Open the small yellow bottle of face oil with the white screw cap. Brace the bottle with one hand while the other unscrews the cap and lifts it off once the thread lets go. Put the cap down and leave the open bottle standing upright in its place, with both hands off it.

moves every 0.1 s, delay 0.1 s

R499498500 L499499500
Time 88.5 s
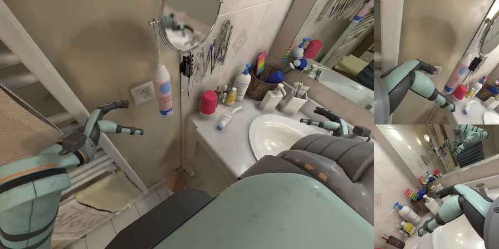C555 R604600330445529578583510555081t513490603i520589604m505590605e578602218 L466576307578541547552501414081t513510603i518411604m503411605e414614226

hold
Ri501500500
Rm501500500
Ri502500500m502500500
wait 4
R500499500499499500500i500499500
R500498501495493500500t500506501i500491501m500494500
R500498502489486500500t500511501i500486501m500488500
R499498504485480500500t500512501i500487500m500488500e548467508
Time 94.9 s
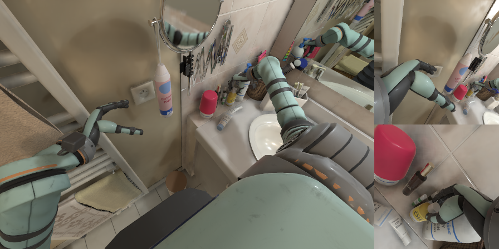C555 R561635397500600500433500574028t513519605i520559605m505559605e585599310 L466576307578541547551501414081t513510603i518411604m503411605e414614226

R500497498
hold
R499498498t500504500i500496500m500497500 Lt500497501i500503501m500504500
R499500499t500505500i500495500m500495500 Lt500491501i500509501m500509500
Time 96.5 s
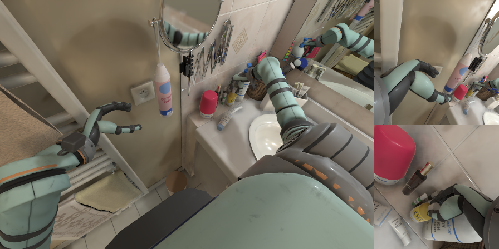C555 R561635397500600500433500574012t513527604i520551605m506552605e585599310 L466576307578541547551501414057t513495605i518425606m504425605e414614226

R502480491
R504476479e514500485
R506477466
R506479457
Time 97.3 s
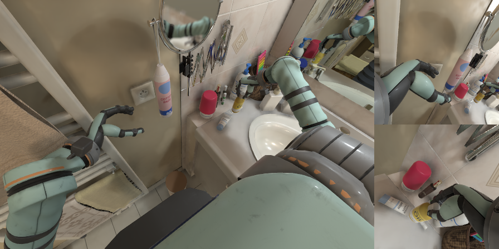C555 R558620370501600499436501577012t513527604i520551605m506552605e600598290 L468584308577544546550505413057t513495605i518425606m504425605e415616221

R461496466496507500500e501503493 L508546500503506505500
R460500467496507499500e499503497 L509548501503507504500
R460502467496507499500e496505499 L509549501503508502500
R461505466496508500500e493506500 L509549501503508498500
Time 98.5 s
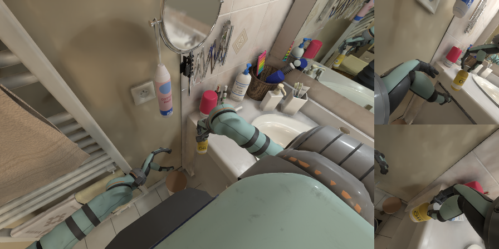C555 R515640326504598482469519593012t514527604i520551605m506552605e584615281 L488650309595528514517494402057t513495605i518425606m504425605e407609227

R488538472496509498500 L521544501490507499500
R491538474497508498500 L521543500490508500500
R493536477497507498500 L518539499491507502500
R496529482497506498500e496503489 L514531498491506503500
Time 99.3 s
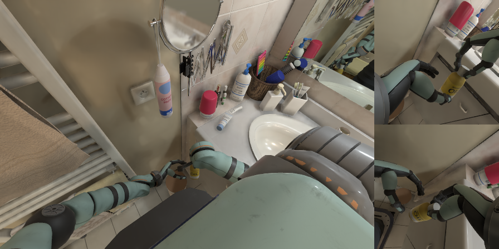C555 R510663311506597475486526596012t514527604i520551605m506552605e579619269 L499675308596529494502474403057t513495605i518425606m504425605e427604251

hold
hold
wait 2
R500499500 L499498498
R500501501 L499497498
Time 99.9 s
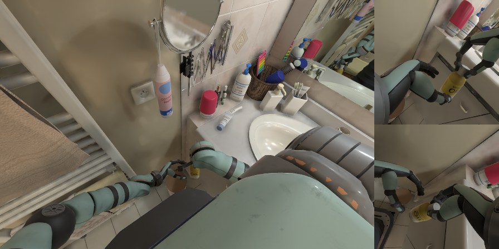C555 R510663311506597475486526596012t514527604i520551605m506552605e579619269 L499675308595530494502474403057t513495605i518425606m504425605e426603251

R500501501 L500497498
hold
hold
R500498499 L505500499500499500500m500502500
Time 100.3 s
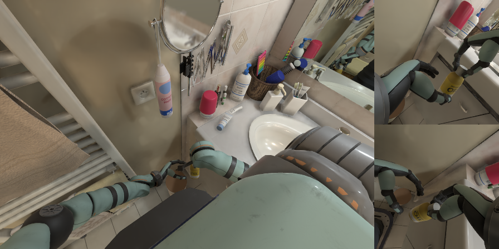C555 R510664312506597475486526596012t514527604i520551605m506552605e579619269 L499675308595530494502474403057t513495605i518425606m504425605e426603251

L511502500501498500500t500496500i500504500m500505500
L514503500501498500500m500505500
L515504500501498500500i500504500m500505500e515510493
L515504500t500496500i500504500m500505500e516511492
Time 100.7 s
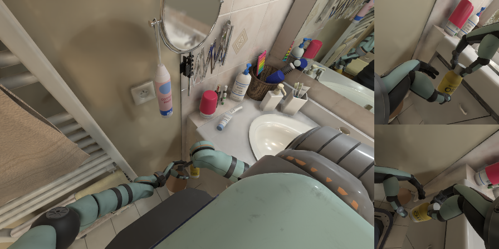C555 R510664312506597475486526596012t514527604i520551605m506552605e579619270 L504676308595530496504475403050t513492605i518429606m504430605e431607249

R500498499 L515503499500499500500i500504500m500505500e516509494
L513503499t500496500i500504500m500505500
L511502499t500496500i500505500m500505500
L506500499t500496500i500505500m500505500
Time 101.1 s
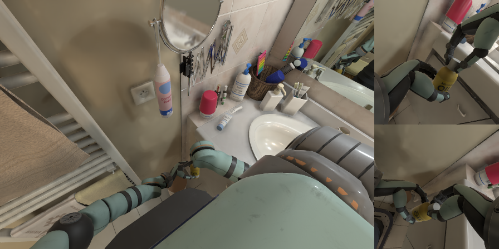C555 R510664312506597475486526596012t514527604i520551605m506552605e579619270 L510678309596529497505475403041t513489605i518433606m504436605e438609247

Lt500496500i500506500m500505500
Lt500496500i500506500m500505500
Lt500495500i500506500m500501500
Lt500499500i500506500
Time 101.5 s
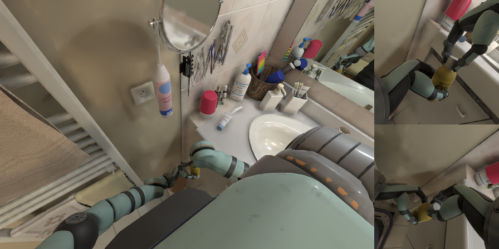C555 R510664312506597475486526596012t514527604i520551605m506552605e579619269 L511678309595530498505475403032t513485605i518440606m504441606e439609247

Lt500495499i500504499m500503499
Lt501487497i500508497m500506498
Lt501478495i500513496m500508498
Lt501477494i499514496m500508498
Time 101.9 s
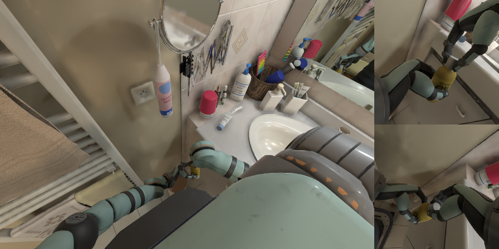C555 R510664312506597475486526595012t514527604i520551605m506552605e579619270 L511678309595530498505475403029t513483605i518442605m504442605e439609247

Li499515496m500509498
R500498499500499501500t502516495i499493498m499490496 Lt502478494m500509497
R500498499499496502500t503520493i498491497m499488495
R500498499499491502500t502521492m499488494
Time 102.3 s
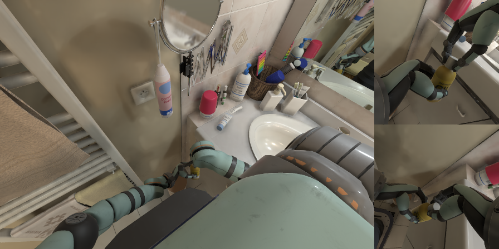C555 R510664312505596474484526595012t514527604i520551605m506552605e580618270 L511678309595530498505475403027t513483605i517443605m503442605e439609247

R500498499500485503500i498490496m499488494
R500498499499481505500t501521492
R500498499498478506500
R500498498498475507500t499521492m499489495
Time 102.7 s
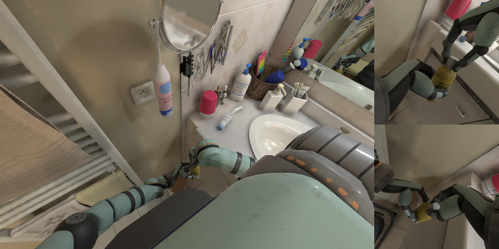C555 R510664312506596474460526588011t517527604i520550605m505551605e588613279 L511678309595530498505475403027t513483605i517443605m503443605e439609247

R500497498498472508500
R500497498498470509500
R500498499498469509500t494520492i498489496m500491496
R500498499498471508500t491519492i498488496 Lt501477493i500513496m500506498
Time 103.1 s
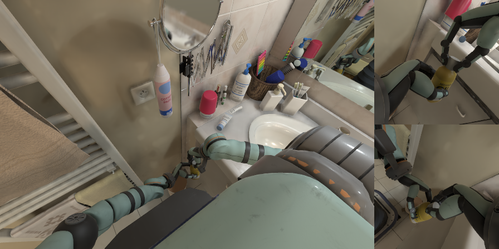C555 R511664312506596474424521562009t522529604i520552605m504549604e596601292 L511678309595530498506475403027t513483605i517444605m503443605e438609247

R500497499499483505500
R500497499499494502500t488518492
hold
Rt487518493
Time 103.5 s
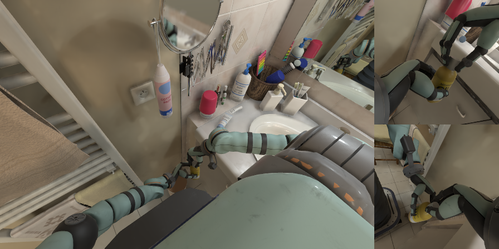C555 R511664312506596474412517544009t521529604i519552605m504549605e597597297 L511678308595530498506475403027t514484605i518444605m503444605e438609247

R499498498500498501500
R499499499499487503500t493517493i499492497m501491495
R500499499498473506500t497516494i500495498m501490495
R501499500498463510500t499515495i500497499m501490496
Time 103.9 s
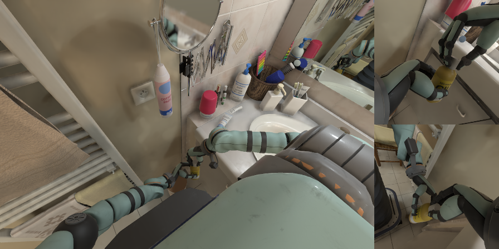C555 R510664312506596474406514530011t509527604i520548605m505553605e597593304 L511679309595530498505475403027t514483605i518443605m503443605e438609247

R500499501497456512500t501515495m500490496e486484532
R500498501497453512500t501514495 L500498499
R499498499497452513500
R499498499497451513500t501514496i499497499
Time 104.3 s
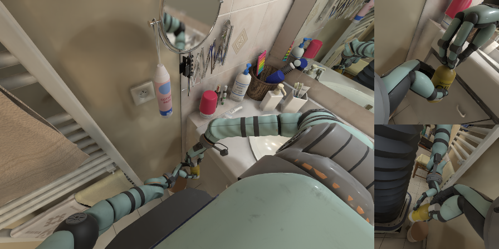C555 R511664312506597475406497465011t510527604i520549605m506553605e589590315 L511679308595530498505475403027t514483604i518443605m503443605e439609247

R499498499497451513500
R499498499497451513500
R499498499497451512500
R499498499497452512500
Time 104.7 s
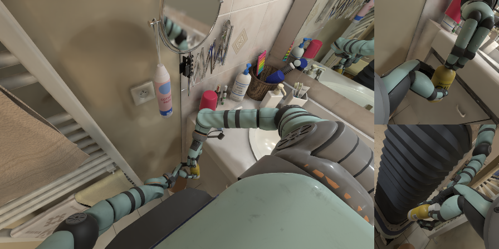C555 R510664312505597474456479413012t511526604i520549605m506553605e573594322 L511679308595530498505475403027t513483604i518443605m503442605e439609247

R499498499497451512500t501514496
R499498498498451512500
R499498498498451512500
R499498499497451512500
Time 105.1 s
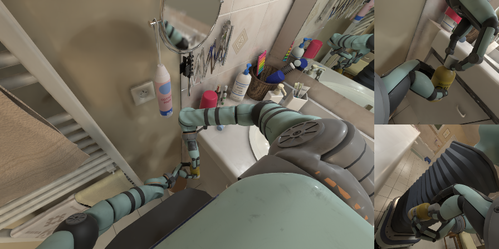C555 R510664312505596474530474408012t512526605i520549605m506552605e558595327 L511679308596530498505475403027t512483604i518443605m503442605e439609247

R499498499497451512500
R500498498498452513500
R500498498498452513500
R499498499498451512500
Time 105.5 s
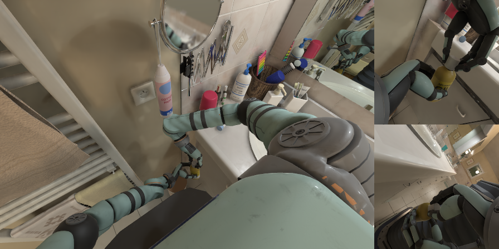C555 R511663312505596474587483454012t512526605i520549605m506552605e551595328 L511679308596530498505475403027t512483604i518443605m503442605e439609247

R499498499498451512500e495496504
R499497498498451513500t501514495e500494505
R500497498497452513500e509499500
R500498498497452513500
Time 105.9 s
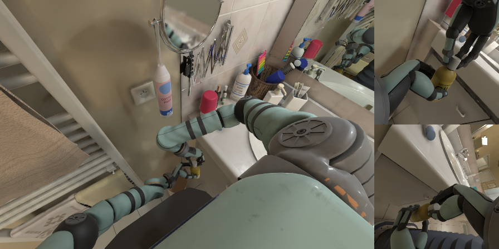C555 R510663312505596474596502527012t513527605i520549605m506552605e552594329 L511678308595530498505475403028t512483604i518443605m503442605e439609247

R500499498498454512500
R500498498499462510500
R501497499499472508500
R500496500499485504500e512497498
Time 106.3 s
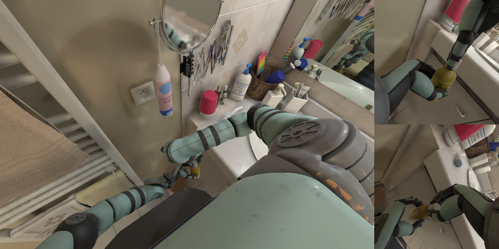C555 R510663312506596474560517578011t513527604i520550605m506552605e564599322 L511678308595530498505475403028t511483604i518443605m503442605e438609247

R499494500500495501500e500492507 Lt504477494m501508498
Re498494506
hold
R500497500
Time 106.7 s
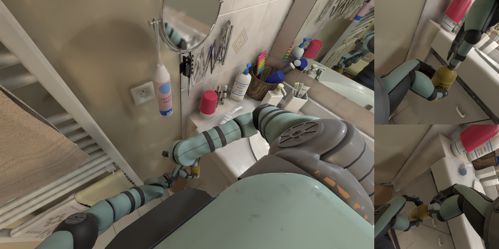C555 R510662312506596474552519583012t514527604i520550605m506552605e564597324 L511678308596529498505475403028t513483605i518443605m504442605e439609247

hold
R500496499
R499487501
R500478505501501500500
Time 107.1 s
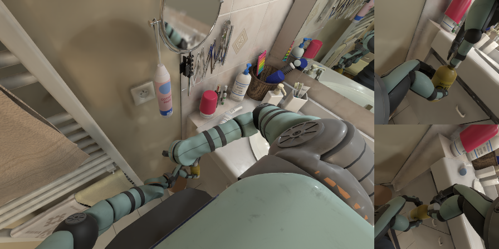C555 R510661312506596474553519583012t514527604i520550605m506552605e564596325 L511678309596530498505475403028t513483605i518443605m504442605e438609247

R508471508503505500500
R517468511505510499500
R524471514507513498500
R529475516508514498500
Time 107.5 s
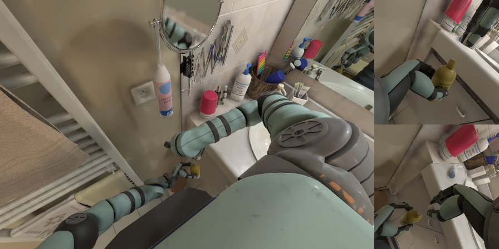C555 R516649317504598479561514578012t514527604i520550605m506552605e568584332 L511679308595530498505475403027t513483605i518443605m504442606e439609247

R532482516508515499500
R533491517507515499500e528483495
R535501518507515499500e530490489
R535508517508514500500e528494486
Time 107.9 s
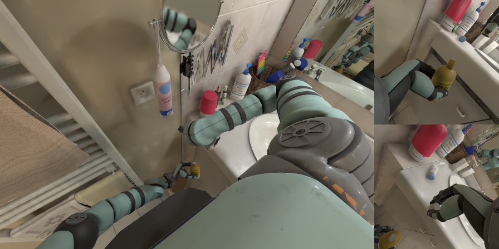C555 R530643325501599490577505563012t514527604i520550605m506552605e580575330 L511678308595530497505475403027t513483605i518443605m504442606e439609247

R531513515507512500500
R525516512505510500500
R517517508504507500500
R509517504502504500500
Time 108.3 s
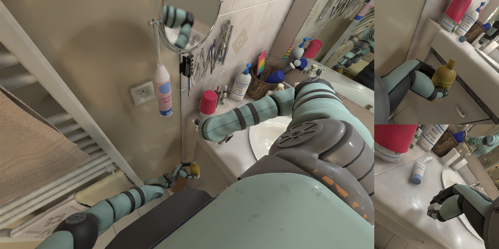C555 R542650332500600499587501549012t514527604i520550605m506552605e587575325 L511678308595530498505475403027t513483605i518443605m504442606e438609247

R504514501
R501511499
R500508499
R499505498
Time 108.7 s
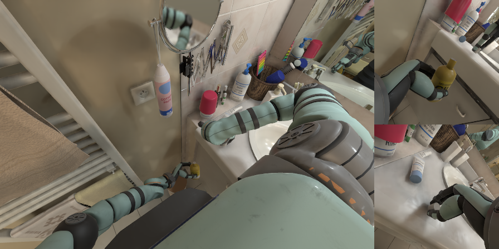C555 R544657333500600500588500547012t514527604i520550605m506552605e587578324 L511678308595530498505475403027t513483605i518443605m504442606e438609247

R499502498
R500500499501500500500 Lt504477493
hold
hold
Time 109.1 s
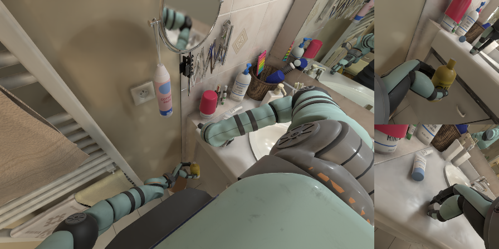C555 R544658333500600500588500547011t514527604i520550605m506552605e587579324 L511678308595530498505475403027t514483605i518443605m504443606e438609247

Rt499510497i499497499m499493497
R500500499t500503499i500499500m500497499
Rt500499500i500501500m500501500
Rt500499500i500502500 Lt501478493i499515495
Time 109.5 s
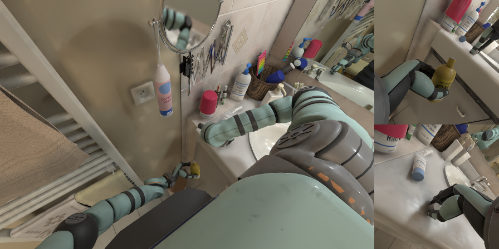C555 R544658333500600500588500547013t514526604i520550605m505552605e587579324 L511678308595530498505475403027t515482604i518443605m504443606e438609247

Rt500499500i500502500m500502500
R499498499t500498500i500503500m500503500
R500495499t500494500i500507500m500506500
R500491498t499489500i500512500m500511500
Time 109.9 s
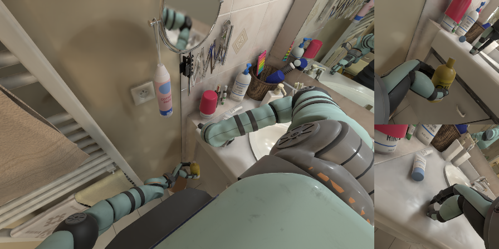C555 R544658333500600500588500547018t514524604i520553605m505555605e587579324 L511678308595530498505475403027t515483604i518443605m504443605e438609247

R499484498t499485500i500516500m500514500
R498479498501503501500t499484500i500516500m500515500
R495484495505516507500 Lt500477494i499514496
R492492491509530514500
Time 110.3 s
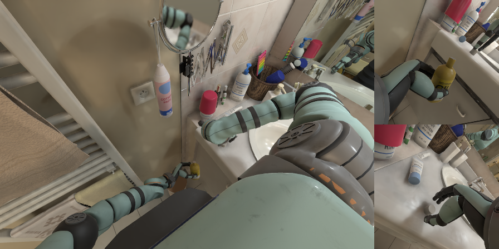C555 R543651333498600502591501542051t513508605i520571605m506572605e588574325 L511678308595530498505475403027t515483604i518443605m504443605e438609247

R490495489512539517500
R489495488513544517500e503504496
R488495489513546517500
R488496489512546516500
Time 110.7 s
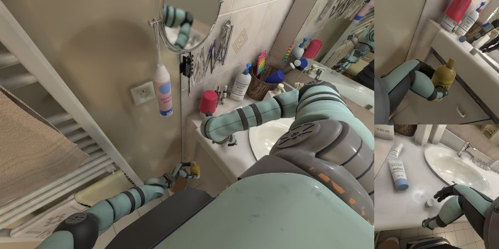C555 R538650329482594528596523485058t513504604i520574605m506575605e589576324 L511679308595530498505475403027t513483604i517443605m504443606e439609247

R487497490511547515500
R487498491511547515500
R486499492510547515500
R486500492509548514500e501512493
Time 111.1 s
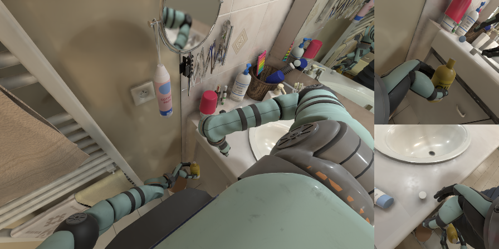C555 R533649327491583555556549434058t513504604i520574605m506575605e589578323 L511679308595530498505475403027t513483604i517443605m504443606e439609247

R486501492508548514500e501515491
R486502492508548514500
R485502492507548513500
R485502492505548513500
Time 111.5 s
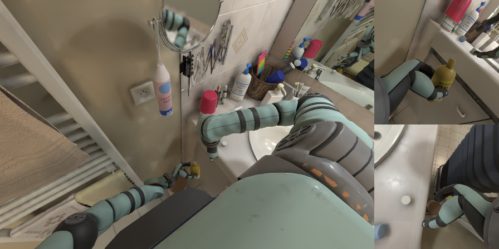C555 R528649324519577561487564424058t513504604i520574605m506575605e589584319 L511678308595530497505475403027t513483604i517443605m504443606e438609247

R486503493505548514500e503516485
R487503493505549514500e504519481
R488503494505549513500
R489503494505548513500
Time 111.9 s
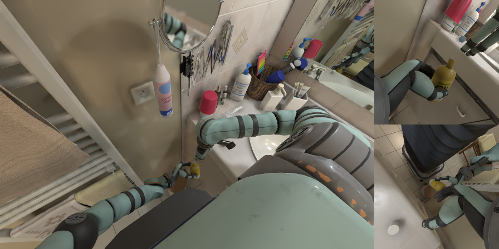C555 R522652321543580542429559462058t513504604i520574605m506575605e590592312 L511678308595530498505475403027t513483604i517443605m504443606e438609247

R489502495505548513500
R490501496505549512500e499525473
R490501495504549512500e496527468
R490502495504549513500e493528465
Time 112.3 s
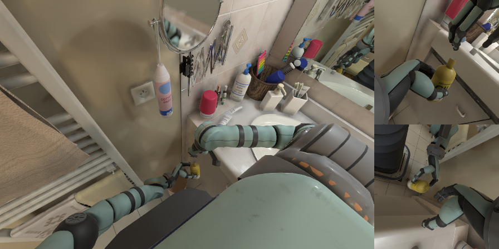C555 R518653318548587511415544528058t513504604i520574605m506575605e589603301 L511678308595530498505475403027t513483604i517443605m504443606e439609247

R491502495504549512500
R492501494503548512500
R492501494502546512500
R492502494501544510500
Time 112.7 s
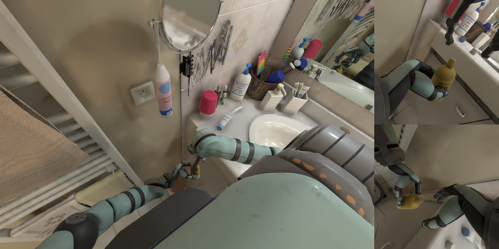C555 R513655316529595485451528582058t513504604i520574605m506575605e583615283 L511678309595530498505475403027t513483604i517443605m504443606e438609247

R493502494501536508500
R495501495501526506500
R498500497501514503500e492505488
R499499498
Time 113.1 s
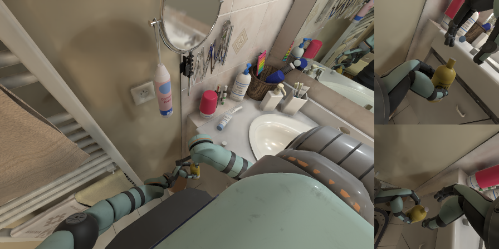C555 R510656314508597476493525597058t513504604i520574605m506575605e575621271 L511678309595530498505475403027t513483604i517443605m504443606e439609247

R499498499500500500500
hold
hold
R500507496501500498500t500503500i500497500m500497500
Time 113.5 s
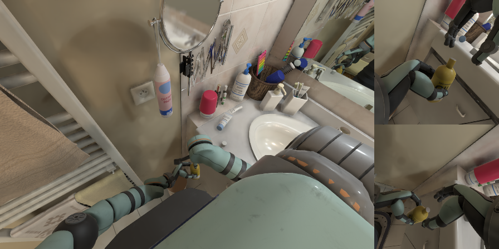C555 R510656314507597476494525597058t513504604i520574605m506575605e575621270 L511678309595530498505475403027t513483604i517443605m504443606e438609247

R500516494501500497500t500505500i500495500m500495500
R501519493500500498500t500505500m500495500
R501519494500500498500t500505500i500495500m500495500 Lt500478494m500508497
R501516495t500504500i500495500m500495500
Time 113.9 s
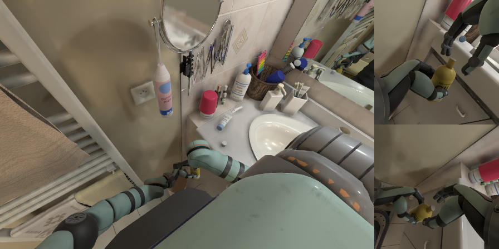C555 R510664312510597476495524597049t513508605i520570605m505570605e576621270 L511678309595530498505475403027t513483604i517443605m504443606e439609247

R501513495t500504500i500495500m500495500
R502511496t500504500i500495500m500495500e506496504
R502509496t500504500i500495500m500495500
R500504497t500504500i500495500m500495500
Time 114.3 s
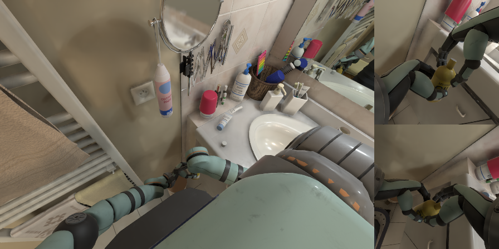C555 R511670310511597476495524597038t513513605i520563605m505564605e578620272 L511679309595530498505475403027t512483604i517443605m504442606e439609247

Rt500504500i500495500m500495500
Rt500504500i500495500m500495500
Rt500505500i499500500m500495500
R500499499t500503499i499498499m500499499
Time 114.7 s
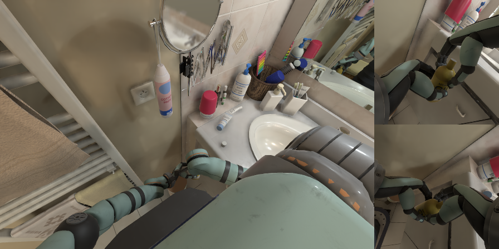C555 R511671310511597476495524597030t513516605i521559606m505559606e578620272 L511679309595530498505475403027t512483604i517443605m504443605e439609247

Rt501509498i499495498m500496498 Lt503477494i500513496
Rt501515496i499491498m500494497
Rt501517496m500493497
Ri499491499m499493498
